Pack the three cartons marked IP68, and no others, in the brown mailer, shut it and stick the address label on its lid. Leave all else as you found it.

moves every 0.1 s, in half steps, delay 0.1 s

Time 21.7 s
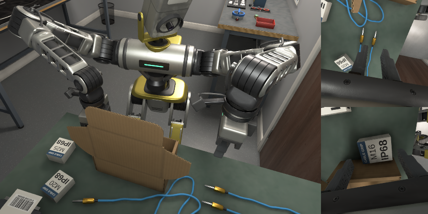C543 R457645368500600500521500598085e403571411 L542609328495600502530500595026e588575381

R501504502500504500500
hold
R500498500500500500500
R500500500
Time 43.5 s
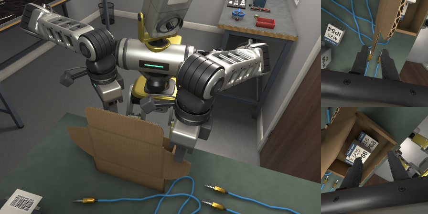C543 R470612359503600501451500587048e415567406 L518607323495600502530500595026e565574374

R454474503502538499500
R453478496502536499497e483490524
R453482489500536500500
R457484481500536500497
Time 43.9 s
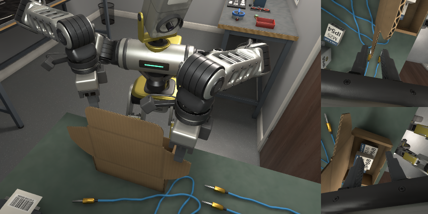C543 R460607359504600501478500598042e410565412 L518607323495600502530500595026e565574374

R462492471502536499500
R471500459500538500497
R484506454500538500500
R493508452500536500497
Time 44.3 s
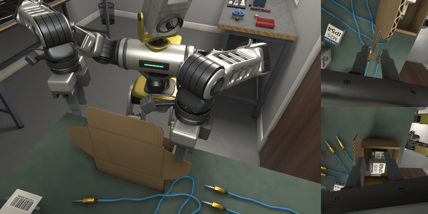C543 R451605353505600500506500600036e410565412 L518607323495600502530500595026e565574374

R498510458499528498500
R500510467499522498497
R501504482498512501500
R501500494498504501500
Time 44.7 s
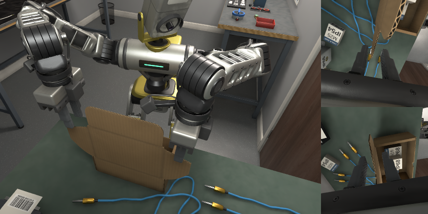C543 R450607344505600499528499596030e414567407 L518607323495600502530500595026e565574374

R500500500
hold
hold
R503500495 L503500498 B499500499
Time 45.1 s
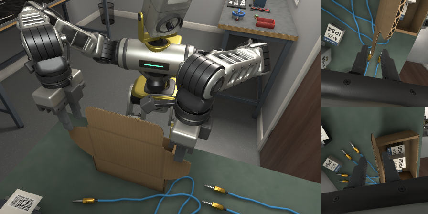C543 R450607344505600498530500595030e414567407 L518607323495600502530500595026e565574374

R504500489 L504500492 B496500496
R503500485500498500500 L504500486 B493500493
R502498480 L504500482500498500500 B490500491
R505498473500498500500 L506500478 B488500490
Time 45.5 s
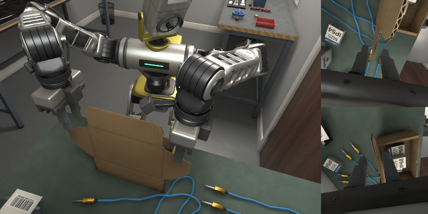C543 R450607344505600498531500595030e415567408 L517607322495600502531500595026e563574375

R508500468500496500500 L511500476500496500500 B487500488
R511500466500496500500 L513500475 B486500487
R512502463500496500500 L513500475500496500500 B485500486
R512500463500496500500 L516500475500496500500 B486500487
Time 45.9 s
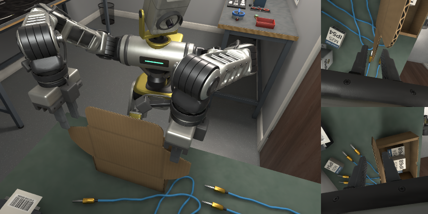C543 R448607344505600499532500595030e420569411 L515607322495600502532500595026e557576377

R514500466500496500500 L519500475499496498500 B487501488
R517502466500494500500 L520502477499494498500 B488501489
R516500472 L519502482500494500500 B489500490
R513500477498496501500 L517500486 B492500492
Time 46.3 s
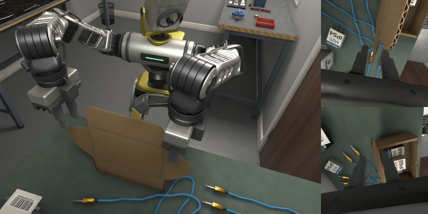C543 R448607345505600499532499595030e429573412 L515607322495600502532500595026e550578380

R512500483 L514500492500498500500 B495500495
R513502487500498500500 L513500495500496500500
R512500493500496500500 L514500499
R508500497 L508500501
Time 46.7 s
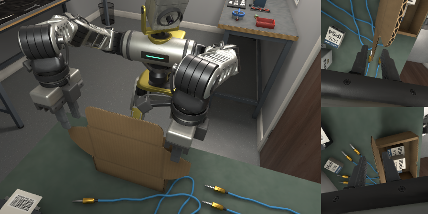C543 R449607344505600498531500595030e436576412 L517607322495600502531500595026e550579381

R506500498 L506500501
hold
hold
R500518500500500500492 L500518500500500500494
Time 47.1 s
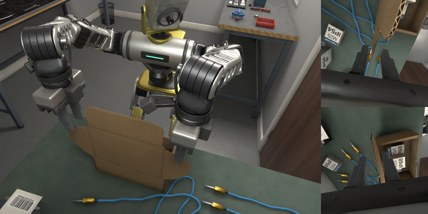C543 R450607343505600498530500595030e437576411 L518607322495600502531500595026e551579381

R500536500500500500484 L498534501500500500488
R500542500 L497542500500498500500
R501538502 L497538500
R501522502 L498524501
